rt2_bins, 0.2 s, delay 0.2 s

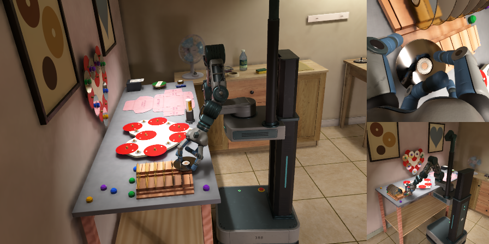R 372 434 44, 51 32 -80, 53 -85 0, 130, tips 0 -74 158, 29 0 158, 0 74 158, 24 0 98. Base. Camera 240 1659 793, 9 -91 -41, -99 -6 -9

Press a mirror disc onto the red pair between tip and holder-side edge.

0 127 128 122 128 128 128 49 128 128 128 128 128 128 128 128 128 128 128 128 128 128 128
